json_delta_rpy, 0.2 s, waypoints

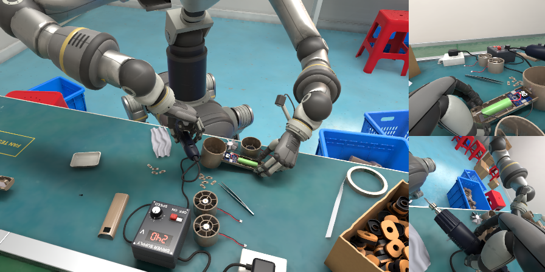R 530 -265 827, 11 -5 -99, 11 99 -4, 11, tips 12 23 105, 19 62 105, 3 31 52, -13 59 101, -23 57 91. L 656 -118 766, -36 -50 -78, -77 64 -5, 27, tips 12 -17 105, 18 -58 105, 6 -57 106, -8 -36 47, -19 -35 43. Camera 1040 -505 1316, -65 38 -65, 50 87 2

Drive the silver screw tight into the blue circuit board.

{"right": {"position": {"x": -13.9, "y": -1.8, "z": -30.8}, "rotation": {"roll": 2.5, "pitch": 3.3, "yaw": 0.9}, "grip": 0.00, "thumb": {"thumb_x": -2.6, "thumb_y": 28.4, "thumb_z": -11.0}, "index": {"index_x": -0.6, "index_y": -13.5, "index_z": -3.1}, "middle": {"middle_x": 0.0, "middle_y": 0.0, "middle_z": 0.1}, "ring": {"ring_x": 1.1, "ring_y": -11.9, "ring_z": -3.7}, "little": {"little_x": 0.2, "little_y": -1.0, "little_z": -0.1}}, "left": {"position": {"x": -0.1, "y": -0.2, "z": 0.1}, "rotation": {"roll": 0.0, "pitch": 0.0, "yaw": 0.1}, "grip": 0.15, "thumb": {"thumb_x": 1.2, "thumb_y": -16.6, "thumb_z": -3.7}, "index": {"index_x": 0.1, "index_y": 7.3, "index_z": -2.3}, "middle": {"middle_x": -0.4, "middle_y": 8.9, "middle_z": -2.9}, "ring": {"ring_x": -0.1, "ring_y": 0.5, "ring_z": 0.2}, "little": {"little_x": 0.4, "little_y": 0.8, "little_z": 0.7}}}
